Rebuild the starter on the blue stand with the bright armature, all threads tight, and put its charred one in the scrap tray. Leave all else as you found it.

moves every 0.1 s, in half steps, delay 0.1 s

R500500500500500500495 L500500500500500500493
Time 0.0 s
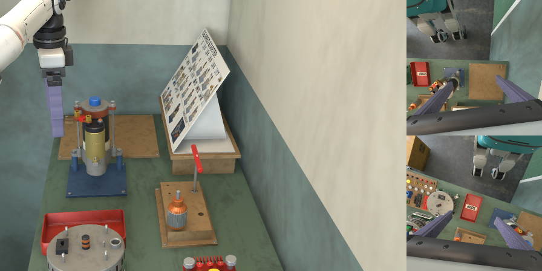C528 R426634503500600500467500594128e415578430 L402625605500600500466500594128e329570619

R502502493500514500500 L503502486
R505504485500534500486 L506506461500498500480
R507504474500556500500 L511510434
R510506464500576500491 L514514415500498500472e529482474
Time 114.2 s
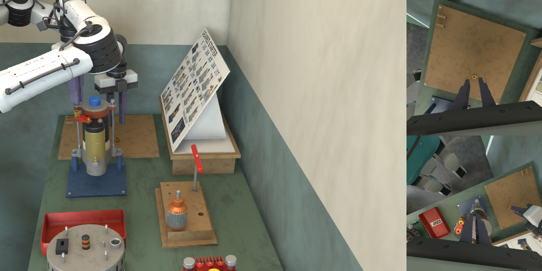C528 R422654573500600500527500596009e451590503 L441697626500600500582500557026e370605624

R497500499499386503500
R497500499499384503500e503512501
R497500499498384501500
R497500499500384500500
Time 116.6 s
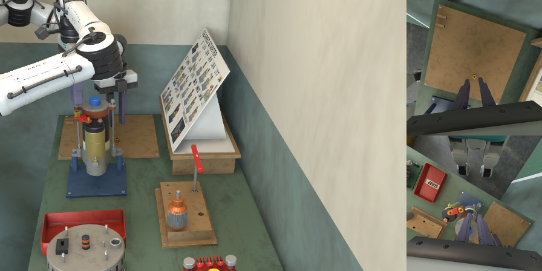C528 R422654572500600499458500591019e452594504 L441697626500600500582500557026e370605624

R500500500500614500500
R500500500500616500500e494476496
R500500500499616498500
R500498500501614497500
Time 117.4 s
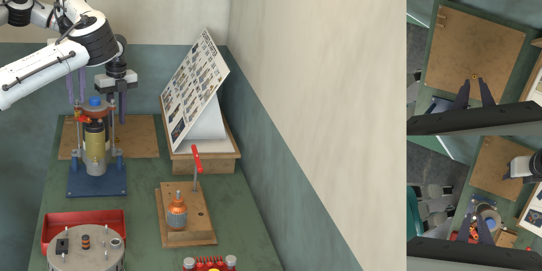C528 R422653572499600499597501525019e449586503 L441697626500600500582500557026e370605624

R500500500500614500500
R500500500499614498500
R500500500499616498500
R500498500502616499500e483466496
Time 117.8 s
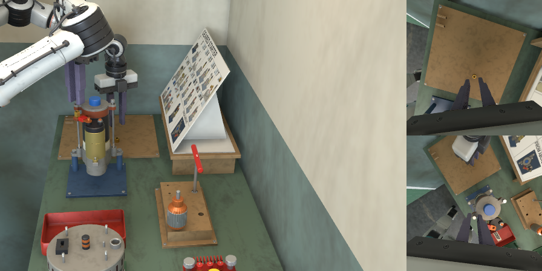C528 R422654572500600499582500442019e447581502 L441697626500600500582500557026e370605624

R500500500502614499500
R500500500500614500500
R500500500500616500500
R500500500500608500481
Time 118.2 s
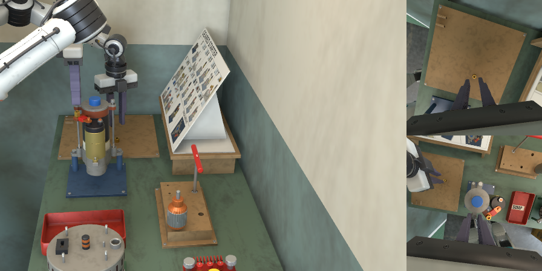C528 R422654572500600500508500400019e443574502 L441697626500600500582500557026e370605624

R500500500500566500500
R500500500500522500500
hold
R499500498
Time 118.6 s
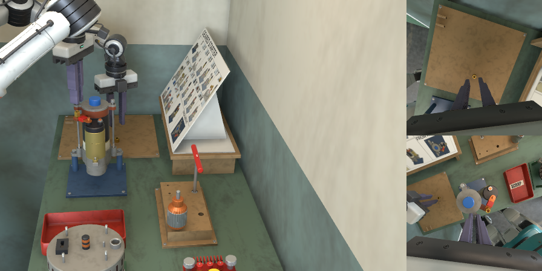C528 R422653573500600500468500405009e440570502 L441697626500600500582500557026e370605624

R499500498500500500500
R499500498500492500500
R499500498498452501500
R499500498498408501500
R499500498500388500500
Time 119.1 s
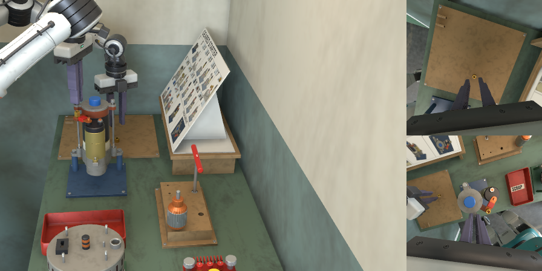C528 R422653573500600500483500402009e441572502 L441697626500600500582500557026e370605624

R499500498500384500500e517524500
R499500498498386501500
R500500500498386501500
R500500500501384502500
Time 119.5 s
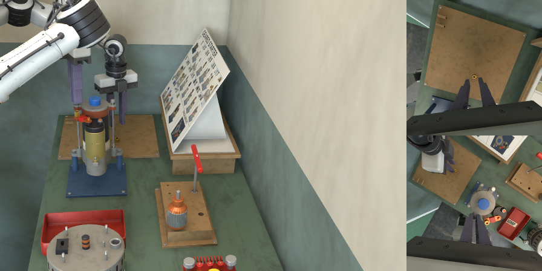C528 R422653573500600500563500422009e445577502 L441697626500600500582500557026e370605624

R500500500501384502500
R500500500498386501500
R500500500498386501500
R498500501500384500500e507518502
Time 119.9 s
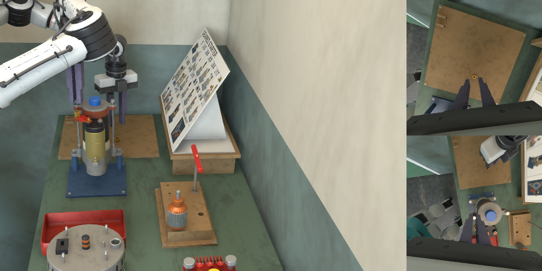C528 R422653572500600500600500498009e449584503 L441697626500600500582500557026e370605624

R498500501501384502500
R497500499499386503500
R497500499500386500500
R497500499500384500500
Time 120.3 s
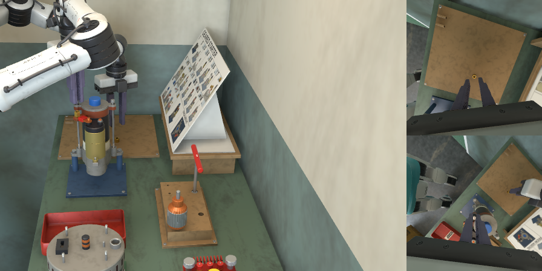C528 R422653572500600500566500575009e450589503 L441697626500600500582500557026e370605624

R497500499498384501500
R497500499498384501500
R497500499498384501500e502516506
R497500499498384501500
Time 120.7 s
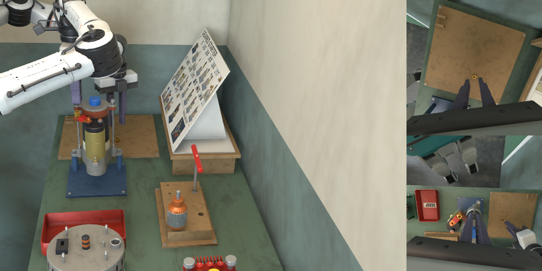C528 R422653573501600500484500599009e452593504 L441697626500600500582500557026e370605624

R497500499498386501500
R497500499498386501500
R497500499498384501500
R497500499498384501500e500508504
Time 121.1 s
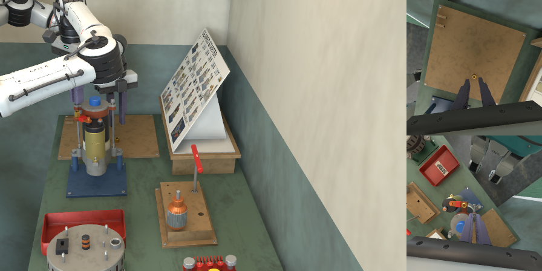C528 R422653573500600500414500552009e452597505 L441697626500600500582500557026e370605624

R499500498498392501500
R499500498498434501500
R499500498498476501500
hold
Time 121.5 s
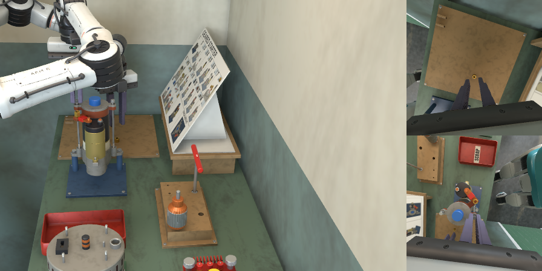C528 R422653573500600500402500482009e452599505 L441697626500600500582500557026e370605624

hold
R499500498500500500510
hold
hold
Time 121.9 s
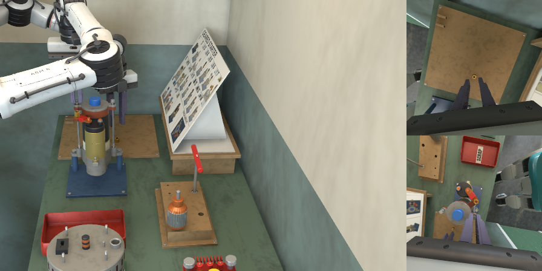C528 R422653573500600500402500480009e452599505 L441697626500600500582500557026e370605624

hold
R500500500500508500500
R500500500500540500500
R500500500500574500500
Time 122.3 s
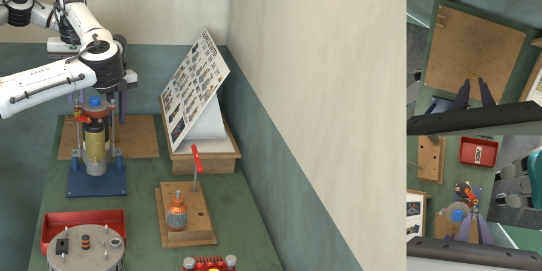C528 R422653572500600500401500486019e452599505 L441697626500600500582500557026e370605624

R500500500500588500500
R500500500500592500500
R500498500500592500500
R500498500500586500481
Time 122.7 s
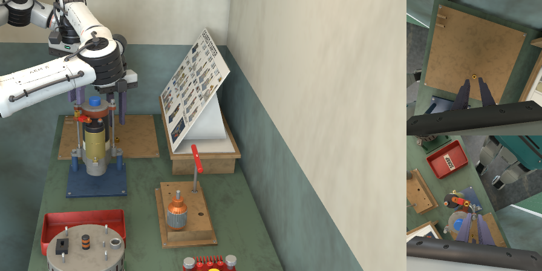C528 R422653572500600500413500550019e452597505 L441697626500600500582500557026e370605624

R501500502500554500500
hold
R500500500500502500500
hold
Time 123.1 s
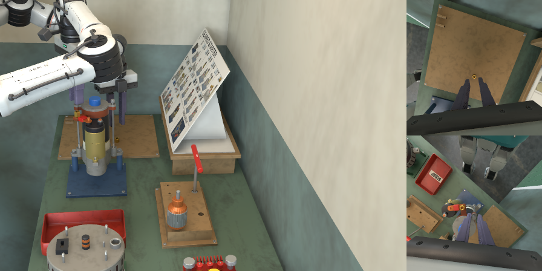C528 R422653573500600500434500575015e452596505 L441697626500600500582500557026e370605624

hold
R500500500500494500500
R500500500500462500500e500498500
R500500500500434500500
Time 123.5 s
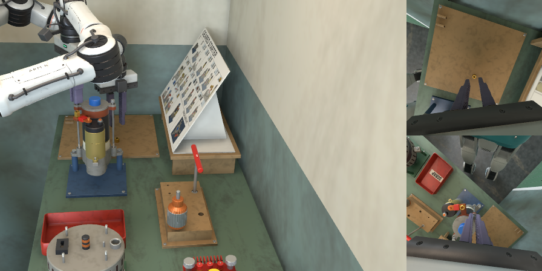C528 R422653572500600500430500571009e452596505 L441697626500600500582500557026e370605624

R500496500500450500500
R500494500
R498494501
R498496501500500500500
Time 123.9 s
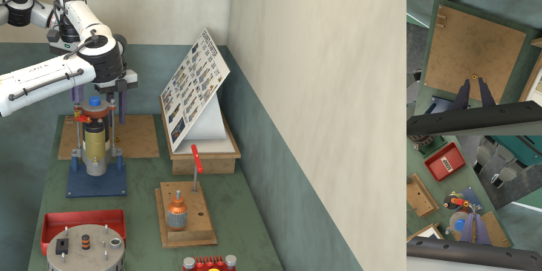C528 R422652572500600500413500549009e452596505 L441697626500600500582500557026e370605624

hold
R500500500
hold
R500504500
R500506500500500500510
hold
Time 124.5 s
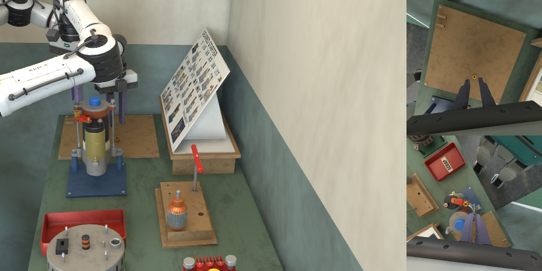C528 R422652573500600500413500549009e452596505 L441697626500600500582500557026e370605624

R500502500
hold
hold
hold
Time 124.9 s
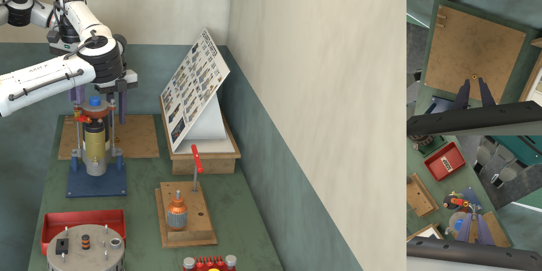C528 R422653573500600500413500548019e452597505 L441697626500600500582500557026e370605624

R499496498 L500496500500502500507
R500478496500502500500 L499476498500520500500
R506460489500506500504 L498452494500542500520
R525466460500520500500 L497428493500566500500
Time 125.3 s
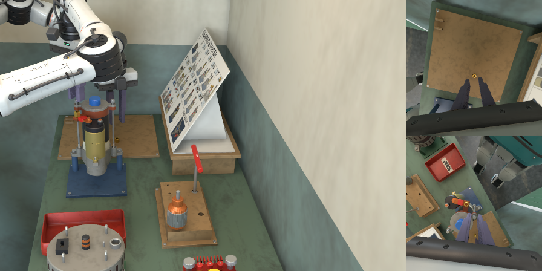C528 R422650572500600500413500549019e452596505 L441693625500600500588500548026e369604624

R543482428500536500509 L496412491500582500533
R550492414500542500500 L496404489498586501500
R552496413500542500504 L496404489498588501513
R552496413498544501500e522500406 L495404487500588500500
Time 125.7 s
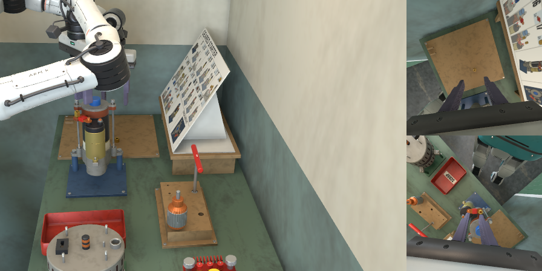C528 R431646557500600500429500570032e457594491 L440674623500600500599500489069e366596626

R552496413498544501504e514500404 L495406481500588500512
R552498411498544501500e508504405 L494408464500586500500
R550498412498542501505e503508407 L492416445500580500506
R551496416499542498500e497510409 L489438423501564502500
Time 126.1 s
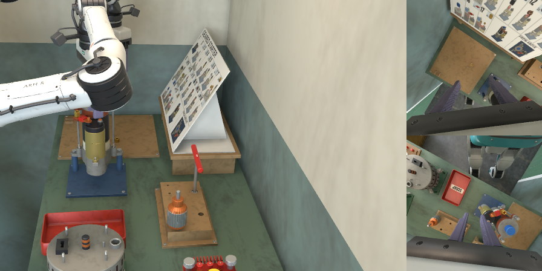C528 R442646537499600500456500590041e461595469 L439653617501600500572500430090e364588624

R549496421499540498500e492510417 L489462406501544502500
R538498436498532501500e491508437 L490484397498522501500
R525500458498520501500e492506458 L489498395498508501500
R512500480497510499500 L487508395
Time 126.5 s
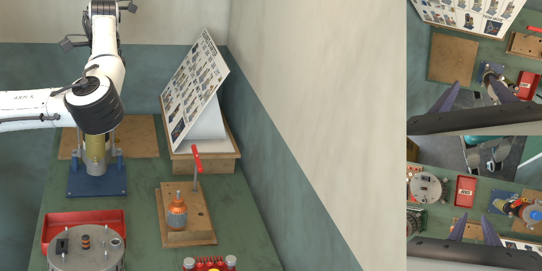C528 R452645522500600501482499598041e460597451 L436646596500600500549500413090e364582620

R504500494 L490508401
L491506422
L494506445
L498504473
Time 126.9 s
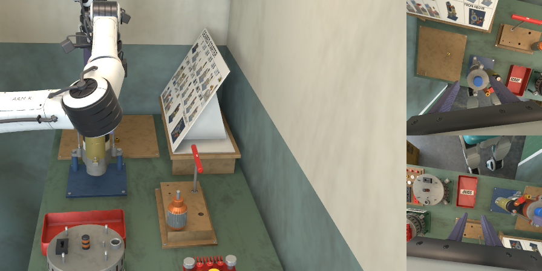C528 R453645520500600500484500599041e459597449 L434647577500600500549500413090e369580615

hold
L500500500
hold
L500502500
L501518502e500500500
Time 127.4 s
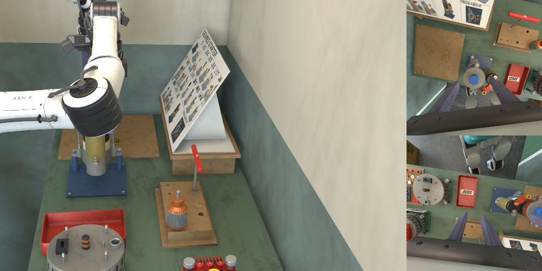C528 R453645521500600499484501599041e459597449 L434648575500600500549500413090e370580613

L501536502
L500544500
L500544500
L500538500
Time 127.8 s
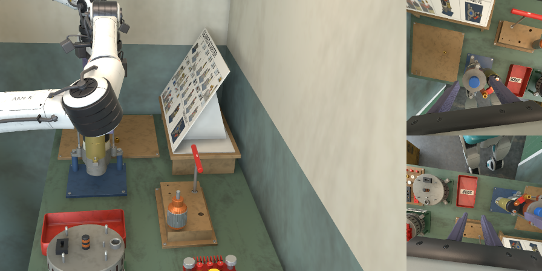C528 R453645521500600499484501599041e459597449 L434654575500600500549500413090e370581614

L500532500
L500518500
hold
hold
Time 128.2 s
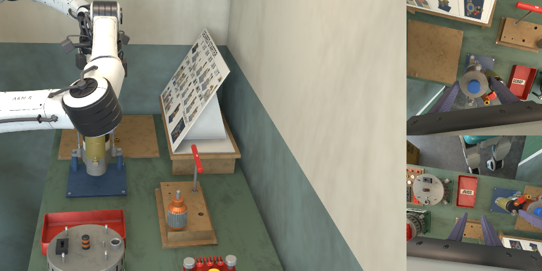C528 R453645521500600499484501599041e459597449 L434661575500600500549500413090e371584615

L500500500500500500460
L500500500500500500460
L500500500500500500460
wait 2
L500500500500500500460
L500500500500500500490
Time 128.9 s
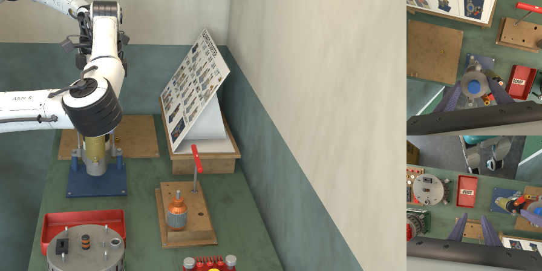C528 R453645521500600499484501599041e459597449 L434661575500600500549500413075e371584615

L500500500500500500490
L500500500500500500490
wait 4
L500498500
L500494500
L500488500
L500486500
L500486500
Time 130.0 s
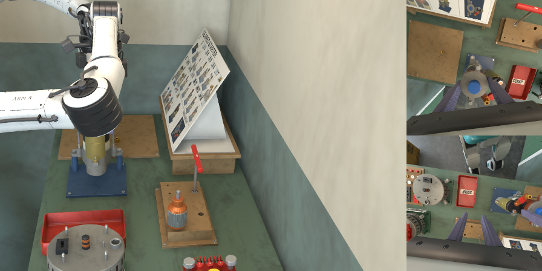C528 R453645521500600499484501599041e459597449 L434660575500600500549500413075e371584615

L500488500
L500490500
hold
L500494500
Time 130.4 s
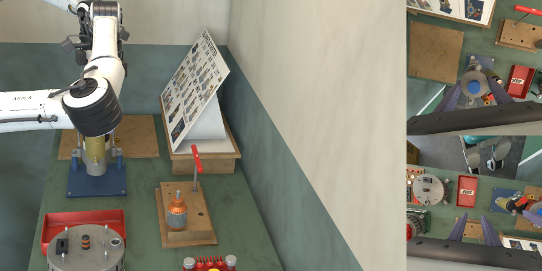C528 R453645521500600499484501599041e459597449 L434658575500600500549500413075e371583614

hold
hold
L499478498
L500458500
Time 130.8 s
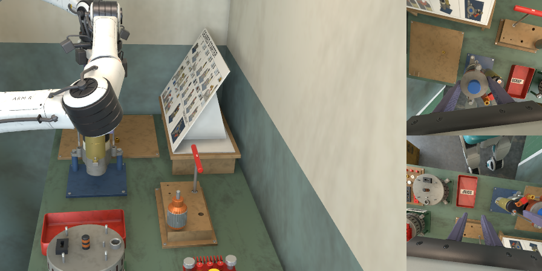C528 R453645521500600499484501599041e459597449 L434657575500600500549500413075e371583614

L499446503
R499500503 L497450510
R492500523 L495468532
R484502547 L490488557
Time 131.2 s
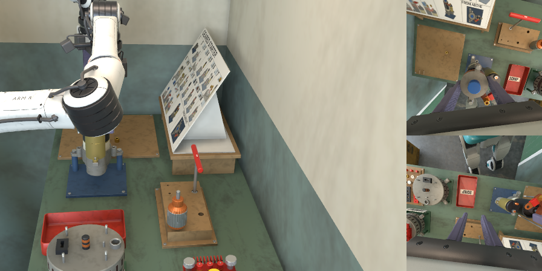C528 R452645521500600500484500599041e459597449 L434647576500600500549500413075e369579614

R476504576 L487496578
R467506592 L489498588
R463506598e501484596 L495498592
R465506599503500501500e493484597 L498500595
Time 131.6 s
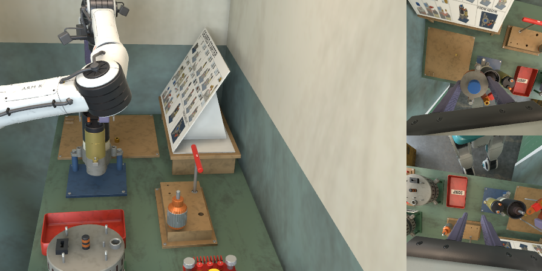C528 R446646538500600499484501599041e461595464 L431646594500600500549500413075e363580621

R465504599 L501500596
R465506599 L503498595
R467506598 L503498597
R469504591 L504498593
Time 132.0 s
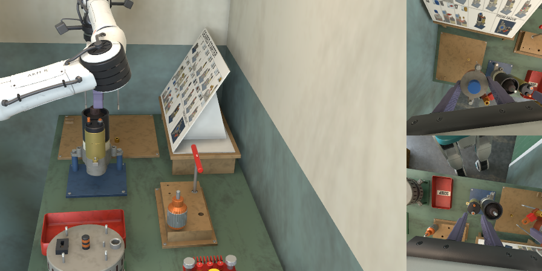C528 R439647560499600499484501599041e458593486 L432646615500600499549500413075e358584626

R474504572 L503498574
R482504548 L503498552
R492502523 L501498525
R498500507
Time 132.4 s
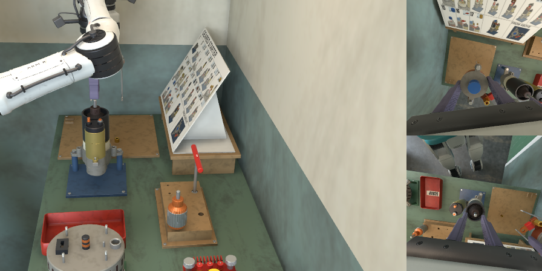C528 R434648574500600499484500599041e452592502 L432646630500600500549500413075e358587628

hold
L500496500
hold
hold
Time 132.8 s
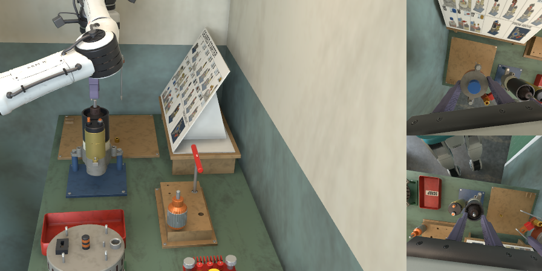C528 R434648575500600500484500599041e452592503 L432646630500600500549500413075e358587628

hold
hold
hold
hold
